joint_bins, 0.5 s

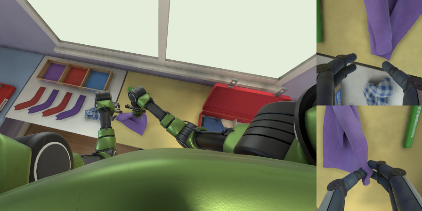R joints -42 9 81 24 -104 63, 385 82 129, 21 -6 -98, 93 -30 22, 0, tips 0 -10 145, 12 5 147, -12 5 147. L joints 7 -5 91 -10 -108 -26, 419 267 93, 26 -9 -96, -91 29 -28, 50, tips 0 34 145, 12 -33 147, -12 -33 146. Torso joints 761. Base. Head -6 69. Camera 88 -4 1001, 36 -4 -93, -10 -100 0

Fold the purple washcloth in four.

127 126 138 126 123 132 0 128 128 128 128 128 128 128 128 128 128 128 128 128 128 128 101 128 128 128 128 128 128 128 128 128 128 128 128 128 128 128
